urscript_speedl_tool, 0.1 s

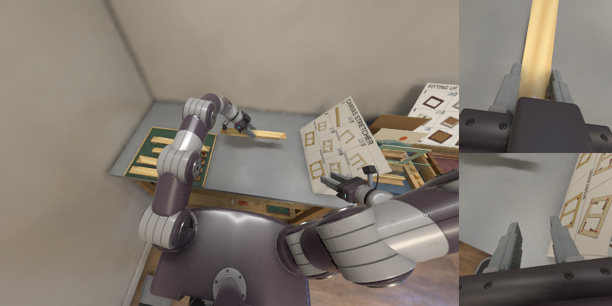R 404 574 264, -28 62 73, 93 0 36, 40. L 128 627 561, 70 71 -9, -12 0 -99, 40. Base. Camera 738, 0 83 56, 100 0 0

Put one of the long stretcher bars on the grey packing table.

speedl(in_tool([-0.002, 0.003, -0.001, 0.00, 0.00, 0.00]), a=5) # right
rq_move(146) # right
speedl(in_tool([-0.044, 0.002, 0.167, -0.53, -0.02, 0.47]), a=5) # left
rq_move(175) # left
set_base([0.000, 0.000, 0.00])
